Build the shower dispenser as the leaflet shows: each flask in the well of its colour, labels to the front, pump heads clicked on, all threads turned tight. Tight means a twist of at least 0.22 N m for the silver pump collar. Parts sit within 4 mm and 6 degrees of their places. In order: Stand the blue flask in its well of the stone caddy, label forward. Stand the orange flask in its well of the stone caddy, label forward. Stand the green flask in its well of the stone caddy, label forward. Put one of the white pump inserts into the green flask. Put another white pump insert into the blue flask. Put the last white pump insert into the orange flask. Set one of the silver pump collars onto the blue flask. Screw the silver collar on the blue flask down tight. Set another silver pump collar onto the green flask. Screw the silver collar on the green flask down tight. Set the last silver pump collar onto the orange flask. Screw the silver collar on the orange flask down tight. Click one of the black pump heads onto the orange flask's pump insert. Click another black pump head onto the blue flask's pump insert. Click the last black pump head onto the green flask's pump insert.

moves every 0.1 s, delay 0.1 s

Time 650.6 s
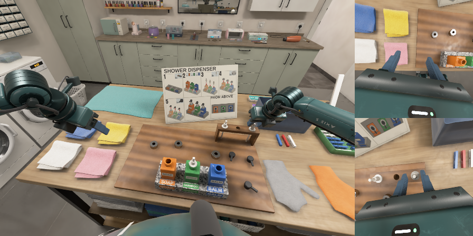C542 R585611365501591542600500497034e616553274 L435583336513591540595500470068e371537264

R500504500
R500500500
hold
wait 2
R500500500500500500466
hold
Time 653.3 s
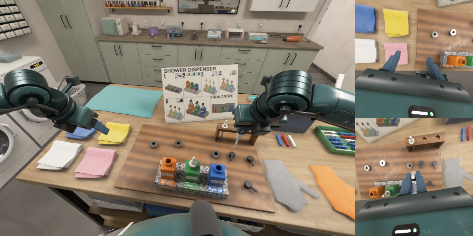C542 R550581329502590544600500497013e619542275 L435583336512591540595500470068e371537264

R463500462e479499522
R472503472e479501519
R483505483
L500500501
R498500499
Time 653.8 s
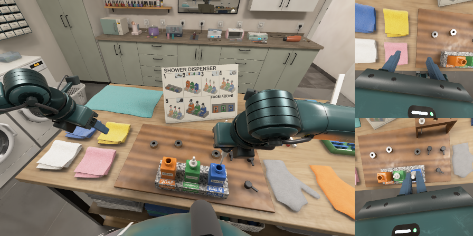C542 R536581314502590543600499497013e609541284 L435582336513591540595500470068e371537264

hold
R499500500
hold
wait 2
R500510500
R500520500
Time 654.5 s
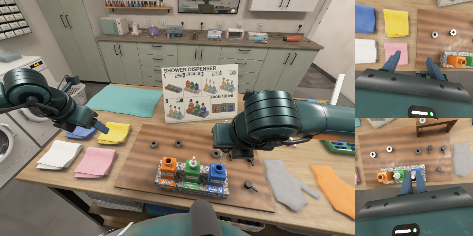C542 R535581314501590543600500497013e609541285 L435582336513591540595500470068e371537265

R500530500499500499500
R500534500
R500531500
R500525500
R500520500
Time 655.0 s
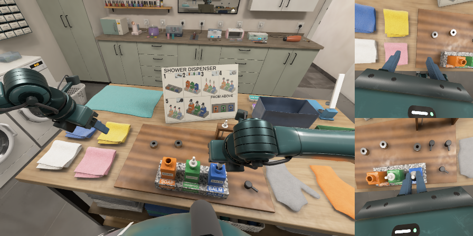C542 R535596313502591542600499497013e609549283 L435582336513591540595500470068e371537264

R500517500
R500515500
R500514499
R500508500
R500503500
